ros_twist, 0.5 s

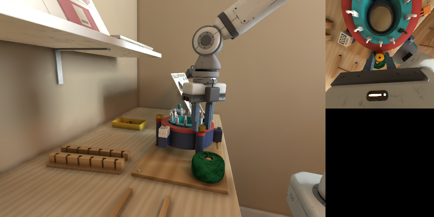R 429 5 908, -1 0 -100, -71 -70 0, 31. Base. Camera 362 482 1060, 36 -91 -22, -93 -37 3

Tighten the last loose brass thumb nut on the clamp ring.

twist: {linear: {x: 0.000, y: 0.000, z: 0.000}, angular: {x: 0.00, y: 0.00, z: 0.27}}
gripper: {position: 0.031}
cmd_vel: {linear: {x: 0.000, y: 0.000}, angular: {z: 0.000}}
